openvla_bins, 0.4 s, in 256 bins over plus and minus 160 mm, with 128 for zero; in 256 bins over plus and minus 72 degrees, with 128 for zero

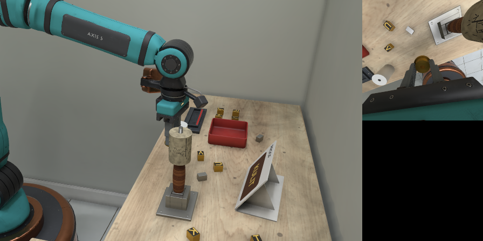R -23 47 952, -4 89 46, -38 41 -83, 33. Camera 614, 3 -89 -46

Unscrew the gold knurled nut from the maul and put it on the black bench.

125 179 158 129 127 128 3
